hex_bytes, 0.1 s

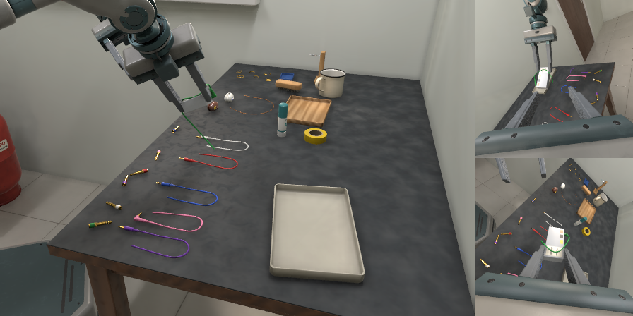R -90 311 770, 27 81 52, 93 -36 6, 47. L -213 286 926, 53 43 -73, -83 43 -35, 76. Camera 532, 0 50 86, 100 0 0

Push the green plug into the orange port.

7E187E83E7B17B98CBB5B7FD7FE7FD800800800672
